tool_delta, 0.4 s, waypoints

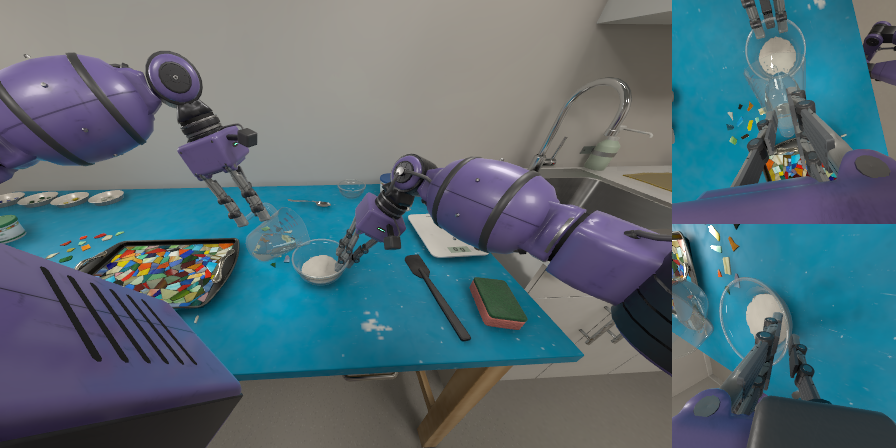R 25 378 405, -50 87 3, 87 50 -5, 17. L -179 251 415, 30 95 -1, -5 0 -100, 21. Camera 439, 0 57 82, 100 0 0

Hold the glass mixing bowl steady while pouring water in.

R500501500500500500483 L506500498500494500479
